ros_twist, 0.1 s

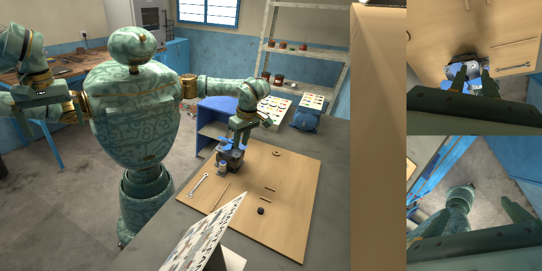R 319 -278 315, 0 0 -100, 0 -100 0, 110. L 468 268 166, -3 1 -100, 6 -100 -1, 32. Base. Camera 945 -193 633, -71 44 -56, 51 86 3

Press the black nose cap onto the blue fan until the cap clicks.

right_twist: {linear: {x: 0.000, y: 0.000, z: 0.000}, angular: {x: 0.00, y: 0.00, z: 0.00}}
right_gripper: {position: 0.110}
left_twist: {linear: {x: 0.201, y: -0.043, z: -0.097}, angular: {x: 0.01, y: -0.04, z: -0.07}}
left_gripper: {position: 0.032}
cmd_vel: {linear: {x: 0.000, y: 0.000}, angular: {z: 0.00}}
